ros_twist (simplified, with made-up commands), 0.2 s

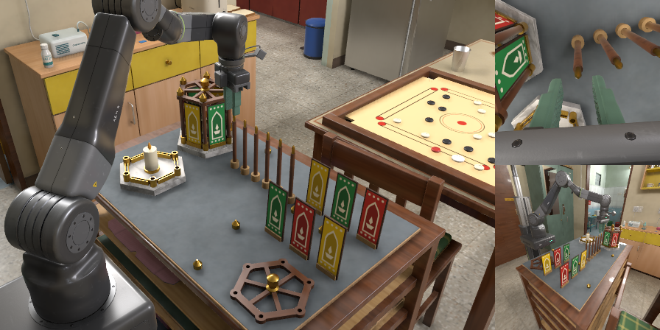R 665 213 209, 0 0 -100, -17 -99 0, 30. Base. Camera -136 -717 830, 57 61 -55, 74 -68 0

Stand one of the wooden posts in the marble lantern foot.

twist: {linear: {x: 0.017, y: -0.010, z: -0.001}, angular: {x: 0.00, y: 0.00, z: 0.00}}
gripper: {position: 0.030}
cmd_vel: {linear: {x: 0.000, y: 0.000}, angular: {z: 0.00}}
